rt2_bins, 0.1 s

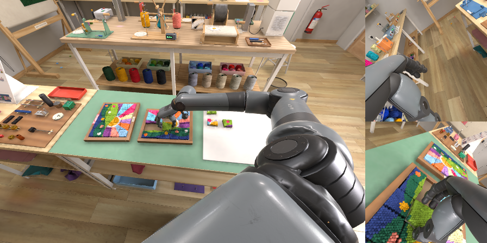R 556 -206 43, 0 1 -100, 56 83 0, 50, tips 17 12 124, 26 78 125, 6 80 125, -14 43 56. L 483 477 308, 0 1 -100, -39 -92 0, 96, tips 17 13 122, 29 -106 123, 6 -107 125, -18 -107 121. Base. Head -31 50. Camera 116 -40 632, 54 -33 -77, -52 -85 0

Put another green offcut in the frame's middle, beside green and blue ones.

0 128 128 128 128 128 128 106 128 126 128 128 130 128 128 130 128 128 128 129 128 128 128 128 128 128 0 128 128 128 128 128 128 128 128 128 128 128 128 128 128 128 128 128
